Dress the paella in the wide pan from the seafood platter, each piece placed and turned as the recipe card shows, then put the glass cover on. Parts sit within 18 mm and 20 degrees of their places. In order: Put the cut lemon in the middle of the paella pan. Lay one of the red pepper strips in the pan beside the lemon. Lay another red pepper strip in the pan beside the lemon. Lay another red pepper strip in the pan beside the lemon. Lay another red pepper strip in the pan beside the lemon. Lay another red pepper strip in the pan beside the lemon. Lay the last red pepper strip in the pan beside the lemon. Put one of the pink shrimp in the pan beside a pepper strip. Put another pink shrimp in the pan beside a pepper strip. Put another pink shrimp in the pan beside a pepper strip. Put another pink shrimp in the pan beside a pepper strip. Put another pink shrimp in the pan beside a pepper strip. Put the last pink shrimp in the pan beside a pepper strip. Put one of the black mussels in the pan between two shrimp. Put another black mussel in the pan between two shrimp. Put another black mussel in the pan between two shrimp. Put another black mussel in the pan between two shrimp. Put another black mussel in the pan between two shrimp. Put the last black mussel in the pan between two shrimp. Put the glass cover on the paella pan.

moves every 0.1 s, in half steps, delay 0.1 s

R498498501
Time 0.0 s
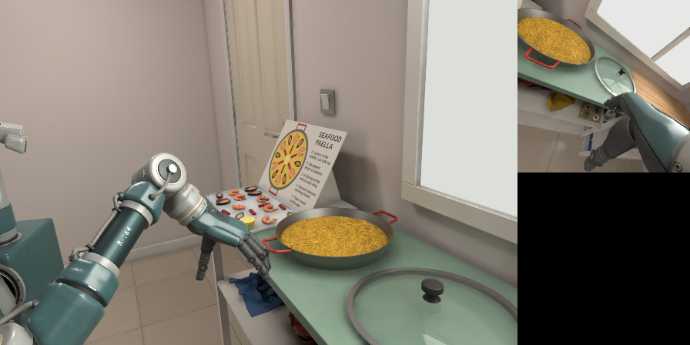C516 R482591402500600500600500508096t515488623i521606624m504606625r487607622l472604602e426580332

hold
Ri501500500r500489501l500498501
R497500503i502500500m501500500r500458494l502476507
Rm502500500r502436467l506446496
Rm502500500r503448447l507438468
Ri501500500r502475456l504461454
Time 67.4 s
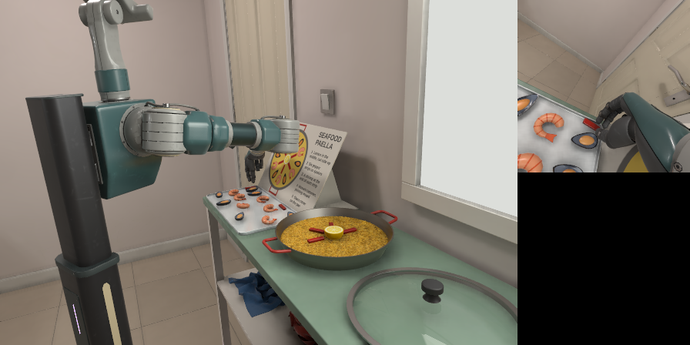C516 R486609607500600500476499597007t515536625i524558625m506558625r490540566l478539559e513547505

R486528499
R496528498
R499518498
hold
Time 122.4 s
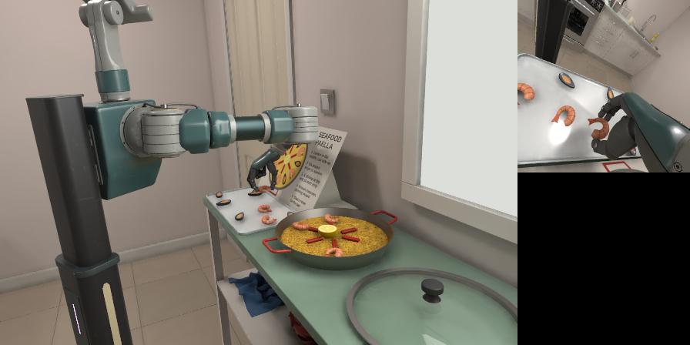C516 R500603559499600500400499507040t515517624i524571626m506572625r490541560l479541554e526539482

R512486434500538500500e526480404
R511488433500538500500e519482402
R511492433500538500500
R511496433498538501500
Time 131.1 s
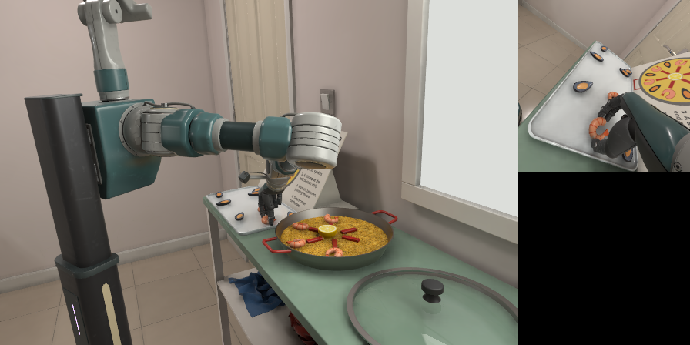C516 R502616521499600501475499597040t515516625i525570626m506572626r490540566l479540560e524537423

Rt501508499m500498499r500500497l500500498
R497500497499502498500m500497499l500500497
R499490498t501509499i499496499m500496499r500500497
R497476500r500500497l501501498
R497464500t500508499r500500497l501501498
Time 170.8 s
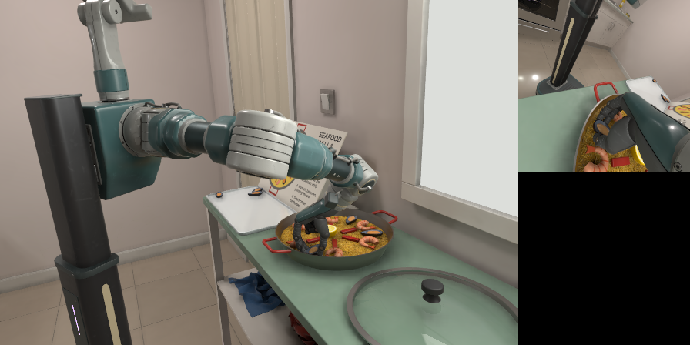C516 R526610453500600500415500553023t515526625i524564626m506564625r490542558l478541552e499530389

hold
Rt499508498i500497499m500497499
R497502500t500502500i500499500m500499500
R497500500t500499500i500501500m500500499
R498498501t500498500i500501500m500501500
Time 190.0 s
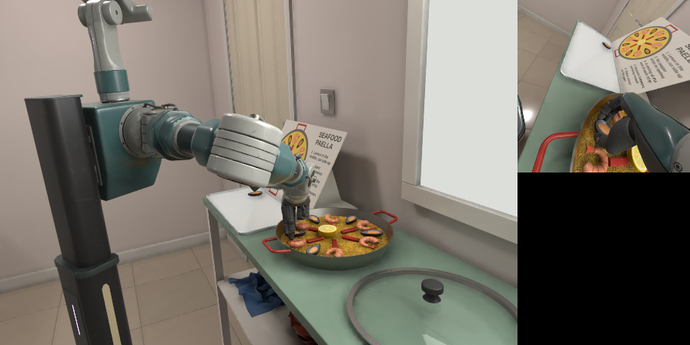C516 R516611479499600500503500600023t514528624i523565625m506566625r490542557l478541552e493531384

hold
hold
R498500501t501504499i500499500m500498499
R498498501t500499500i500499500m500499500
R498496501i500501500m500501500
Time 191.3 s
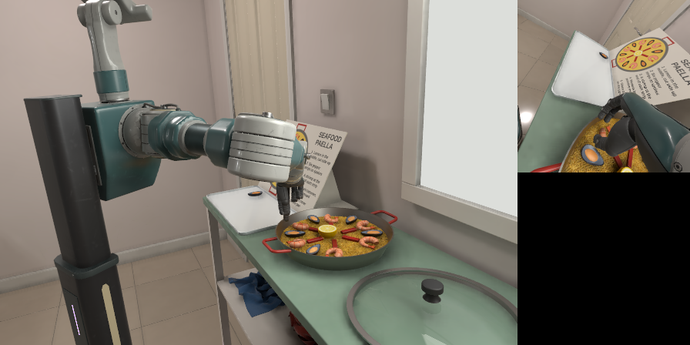C516 R513601496499600500500500600030t515524624i524569625m506570625r490541561l478540555e504532393

R474494612500494500500
R475496609502494499500
R475498609502496499500r500500502l500501501
R473500607502494499500r500501502e558504614
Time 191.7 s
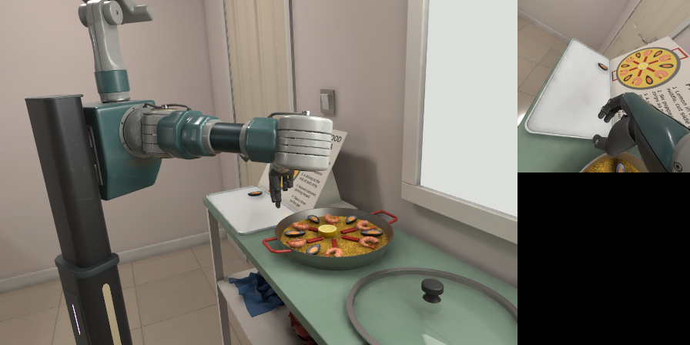C516 R508600519499600500496500600031t515524624i524569625m506570625r490539564l479538558e521536416

R473500607500494500500l500501501e548500614
R476498607502494499500l500500501
R475500609502494499500
R475498609502494499500
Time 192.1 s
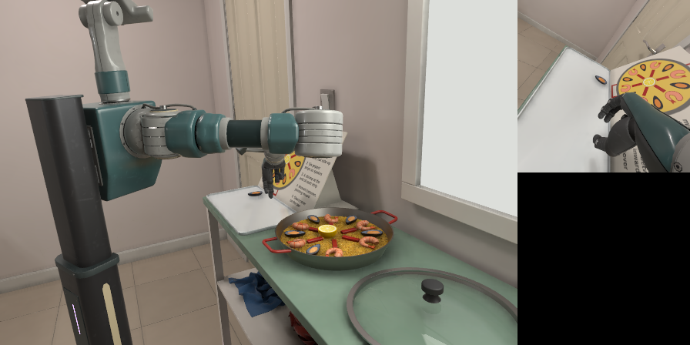C516 R504600543499600500491500600031t515524624i524569625m506570625r490540566l478539559e530536441

R476500607500496500500
R475504606500496500500
R475508606502494499500
R475514606502494499500
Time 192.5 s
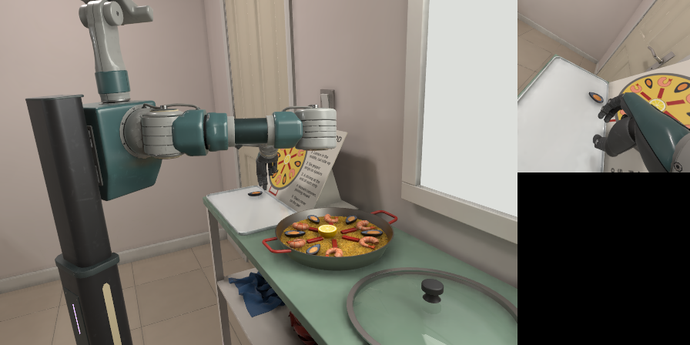C516 R498601569499600500487500599031t515524624i524569625m506570625r490540566l478539559e530539466

R477522599502494499500e478514600
R481534579502494499500e479516576
R486540554502494499500e480520557
R492528525
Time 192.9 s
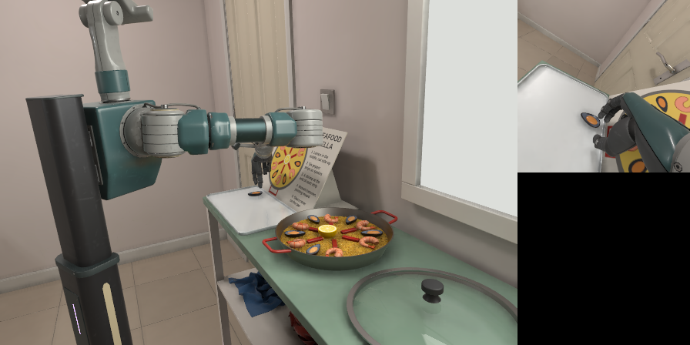C516 R495608584499600499483501598031t515524624i524569625m506570626r490540566l478539559e525542483

R498508507
hold
hold
hold
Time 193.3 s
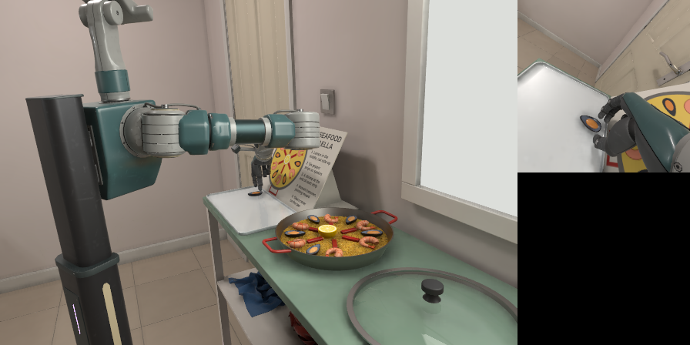C516 R495609585500600500483500598031t515524624i524569625m506570626r490540566l478539559e525543484

hold
R496498498
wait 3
R487510506500498500500t500498500i500502500m500501500
R481520511500496500500
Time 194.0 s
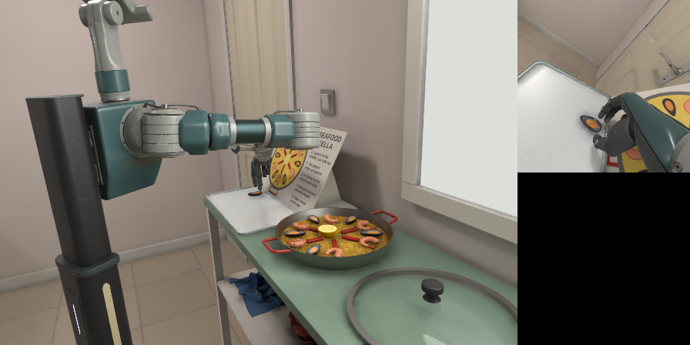C516 R494610585500600500482500598032t515523624i524570625m506570626r490540566l478539559e525543485

R482528510
R493528504m500501500
R497524500
R499516498
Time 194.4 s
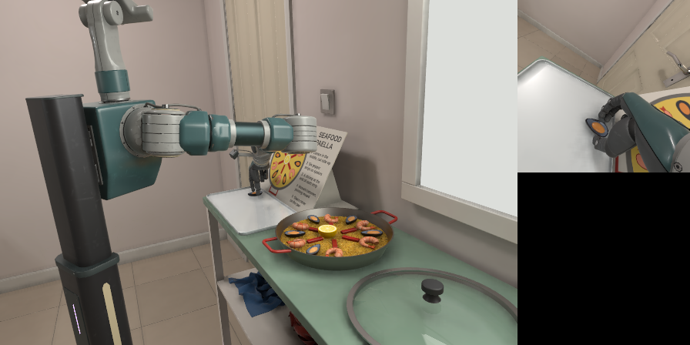C516 R493615586500600500481500598034t515522624i524571625m506571626r490540566l478539559e523546487

R497508500
hold
hold
R496504498500500500500t500505500i500495500m500495500
Rt500511500i500489500m500489500
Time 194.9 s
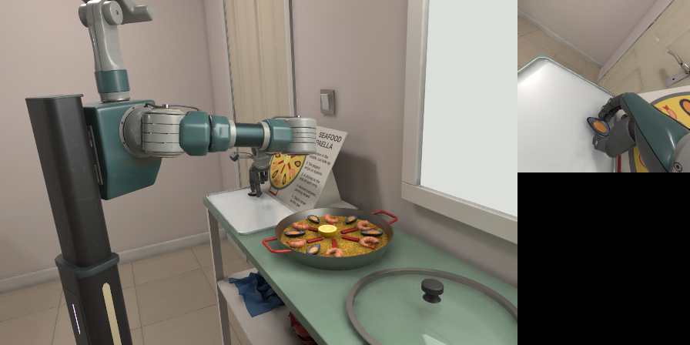C516 R493616586500600500481500598034t515522624i524571625m506571625r490540566l478539559e523547487

Rt501504500i500499500m500499500
R499504498t501509498i500498499m500497499r500500497l501501498
R497500500t501508498i499499499l501501497
R497490500t501509498i500496499m500496499r500500497
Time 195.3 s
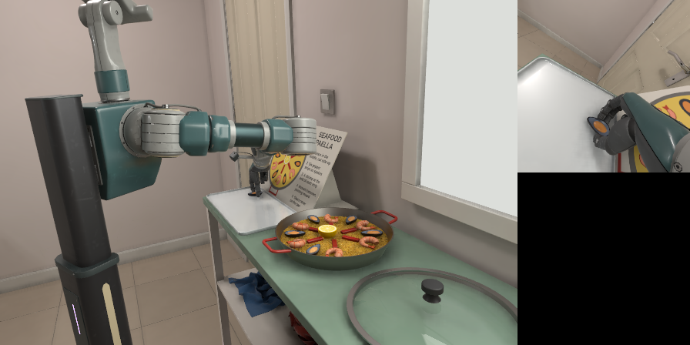C516 R493616586500600500481500598025t515527624i524566625m506567625r490540565l479539558e523547487

R497476500t500506499m500496499r500500497l501500498
R499462498r500500497l500500498
R501454489500506500500l500500498
R509452471500518500500t500507499r500500497l500500498
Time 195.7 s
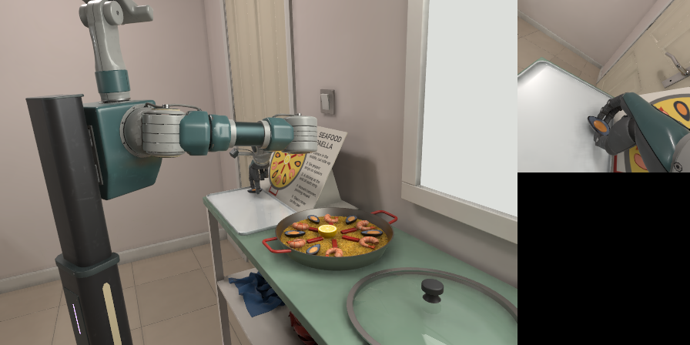C516 R493611586500600500481500598024t515527624i524566625m506566625r490540561l479540555e524544485

R521454448500524500500e521470448
R531462423500528500500r500501498l500501498e524474424
R538474409499528498500e523484410
R540482402500528500500e516490405
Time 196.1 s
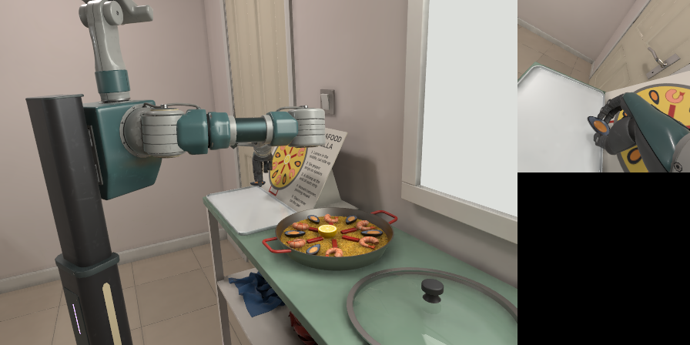C516 R498602573500600501499499600024t515527624i524566625m506566625r490541559l479540553e529539470

R540490402498528501500r500501499l500501499
R540494402497528500500
R540498402499526498500
R540500402500526500500
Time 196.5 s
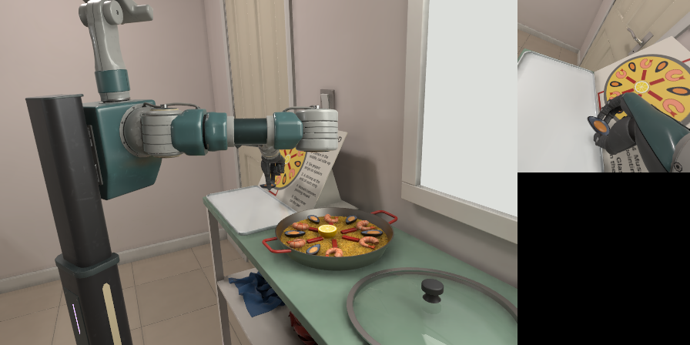C516 R508600552500600501520499598024t515527624i524566625m506566625r490542558l478541552e530538448

R542502401498528501500
R542500401497528500500
R540498402499526498500
R540498402499526498500
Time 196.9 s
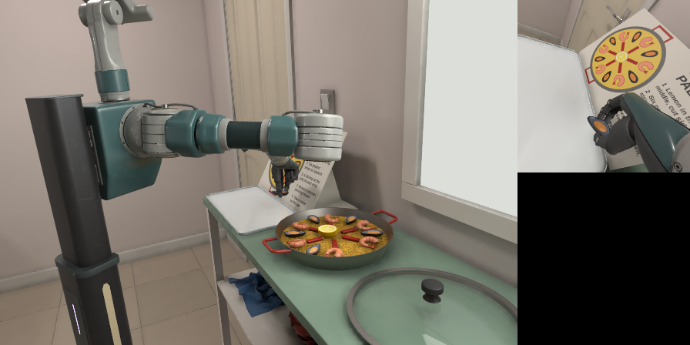C516 R517600531500600501539499592024t515527624i524566625m506566625r490542558l478541552e525537426

R543500403500528500500
R543500403498528501500
R540500402498528501500
R540498402499528498500
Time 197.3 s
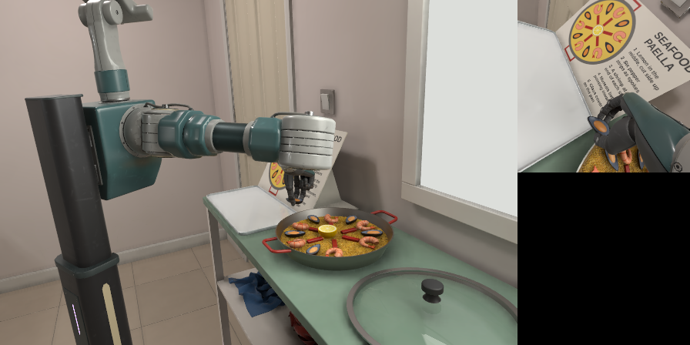C516 R528600507500600501559500581024t515527624i524566625m506566625r490542558l478541552e515534406

R540500402499528498500
R542500401500528500500e433492428
R543498403500528500500e431498435
R543498403500528500500e431494441
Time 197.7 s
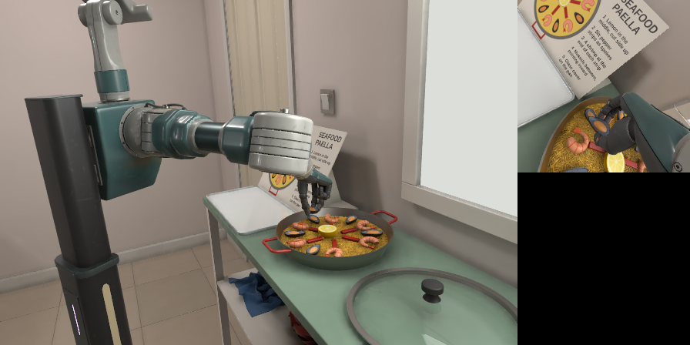C516 R536600489500600501573499569024t515527624i524566625m506566625r490542558l478541552e501532391

R540500402499526498500e434490451
R540502402497526500500e439492460
R541502404497528500500
R543504405500528500500
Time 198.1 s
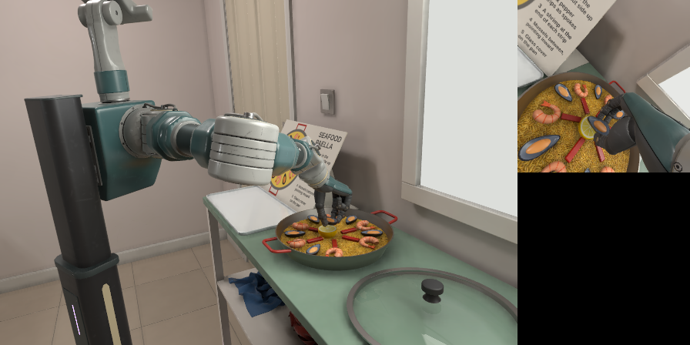C516 R545600468500600500585500553024t515527624i524566625m506566625r490542558l478541552e488530381

R539508414500528500500
R531514429499528498500
R521512453499522498500
R509506479e495506497
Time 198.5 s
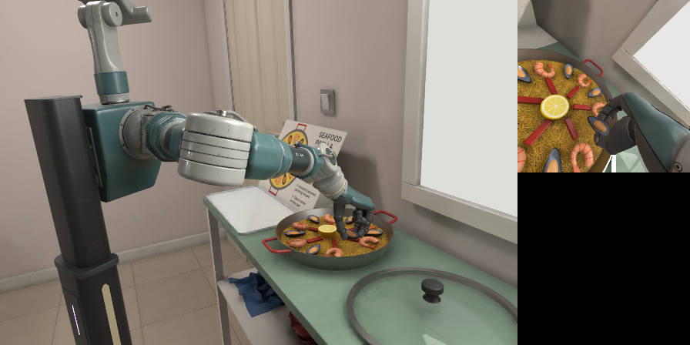C516 R552603450500600500594500535024t515527624i524566625m506566625r490542558l478541552e481528378

Re499508498
hold
hold
R497500503500500500500
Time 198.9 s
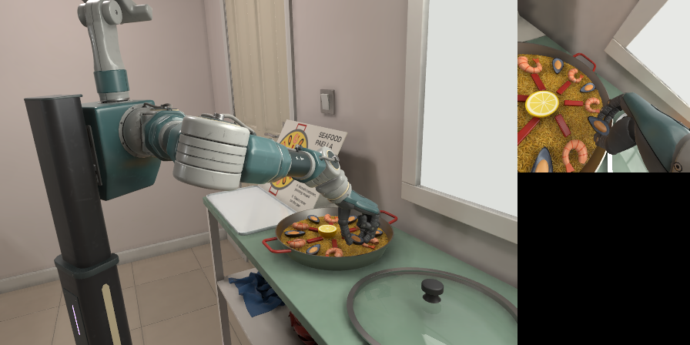C516 R553603449500600500595500532024t515527624i524566625m506566625r490542558l478541552e481529378

R497502503
R499510508500492500500
R502520511500486500500
R502528509500490500500
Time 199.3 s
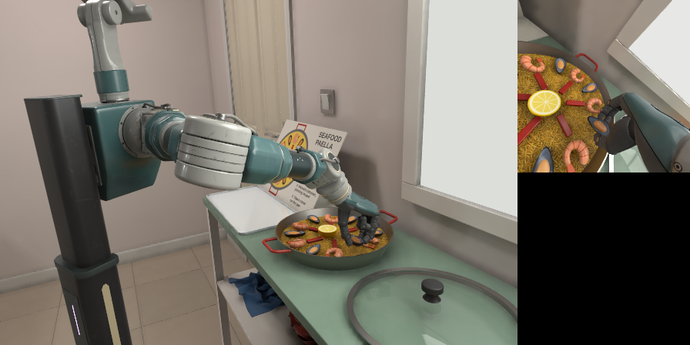C516 R553605450500600500593500537024t515527624i524566625m506566625r490542558l478541552e483529379

R500528506
R497524503
R498516501
Rt501507499r499501500
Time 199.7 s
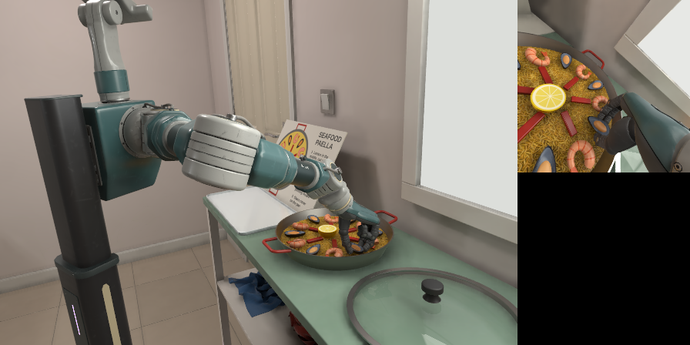C516 R554610451500600500592500539024t515527624i524566625m506566625r490542558l478541552e485530380

hold
hold
Rt501505499i499498500m500497499
R498500501t500502500i500499500m500499500
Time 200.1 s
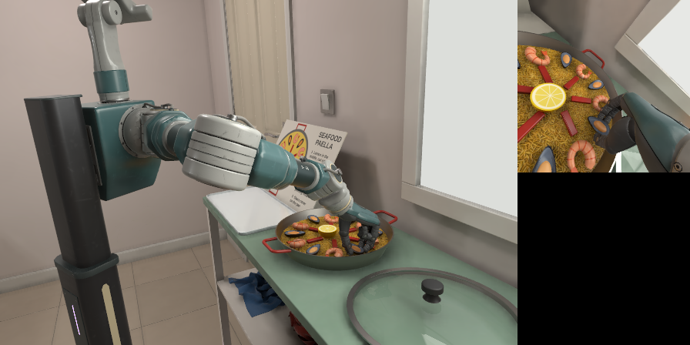C516 R554610451500600500592500538024t515527625i524566625m506566625r490542558l478541552e485530380

R498498501t500499500i500501500m500501500
R498492501i500501500m500501500
R497474500t500498500i500502500m500502500
R499454498t500498500i500503500m500503500
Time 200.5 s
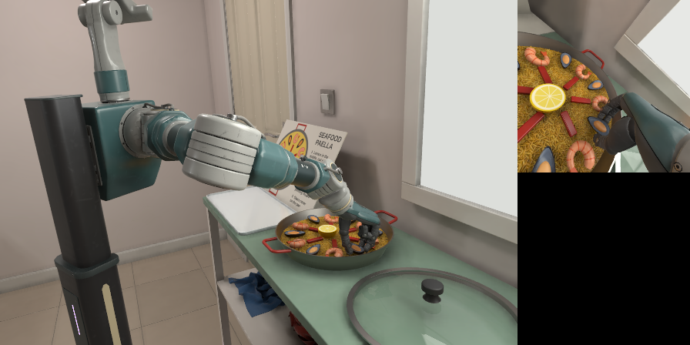C516 R554608450500600500592500538027t515526625i524567625m506568625r490542558l478541552e484529379

R506446482t500498500i500502500e475490490
R516450460r500500502l500499502
R528458431r500501504l500500503
R535466412499500498500r500498506l500500504
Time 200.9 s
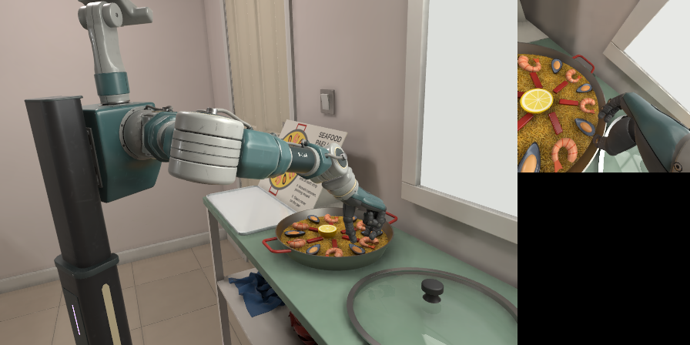C516 R557598442500600500592500538031t515524625i524569625m506570625r490542559l478541553e478526377

R540478402497502497500r500499504l500500503e468484488
R542488398499502496500e477498491
R542496398499500496500r500500502l501498504e488506495
R542500398496500495500e490516495
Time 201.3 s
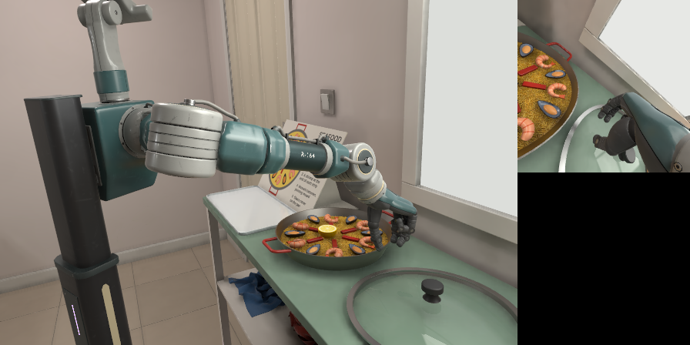C516 R566595420502600499593498538031t515524625i524569625m506570625r490541564l478540557e472524375

R542500401496502495500
R540502402496502495500r500499501
R533504416496500495500
R526508435496500495500
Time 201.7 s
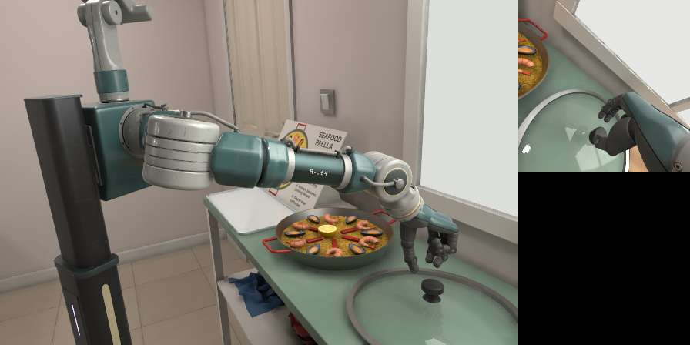C516 R574596399505600497593496537031t515524625i524569625m506570625r490540566l479539560e472529374

R514504464
hold
hold
hold
